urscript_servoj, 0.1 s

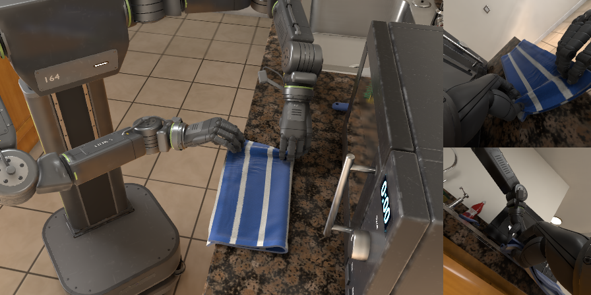R joints 58 7 -95 100 -45 -49 100, 453 231 926, 58 64 -50, 35 36 86, 0, tips 13 38 101, 17 51 105, 3 49 105, -11 45 102, -24 46 92. L joints 99 69 -105 100 101 -47 -14, 538 297 931, 0 -1 -100, -76 65 -1, 1, tips 14 -36 102, 18 -51 105, 3 -49 105, -11 -44 102, -23 -46 92. Torso joints 666. Camera 1014 -197 1545, -61 42 -67, 55 83 2
servoj([1.0047, 0.1182, -1.6591, 1.7529, -0.7779, -0.8635, 1.7500]) # right
rq_move(255) # right
set_thumb([0.013, 0.038, 0.101]) # right
set_index([0.017, 0.051, 0.105]) # right
set_middle([0.003, 0.049, 0.105]) # right
set_ring([-0.011, 0.045, 0.102]) # right
set_little([-0.024, 0.046, 0.092]) # right
servoj([1.7358, 1.2128, -1.8295, 1.7461, 1.7594, -0.8198, -0.2455]) # left
rq_move(251) # left
set_thumb([0.014, -0.036, 0.102]) # left
set_index([0.018, -0.051, 0.105]) # left
set_middle([0.003, -0.049, 0.105]) # left
set_ring([-0.011, -0.044, 0.102]) # left
set_little([-0.023, -0.046, 0.092]) # left
set_torso([0.666])

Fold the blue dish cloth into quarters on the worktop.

servoj([1.0280, 0.1390, -1.6085, 1.8069, -0.6972, -0.8665, 1.7661]) # right
set_thumb([0.018, 0.068, 0.081]) # right
set_index([0.016, 0.027, 0.094]) # right
set_middle([0.004, 0.038, 0.100]) # right
set_little([-0.023, 0.046, 0.092]) # right
servoj([1.7620, 1.2076, -1.7999, 1.7384, 1.7934, -0.8548, -0.2634]) # left
rq_move(255) # left
set_thumb([0.019, -0.068, 0.081]) # left
set_index([0.016, -0.026, 0.094]) # left
set_middle([0.004, -0.037, 0.100]) # left
set_ring([-0.011, -0.043, 0.102]) # left
set_little([-0.023, -0.045, 0.092]) # left
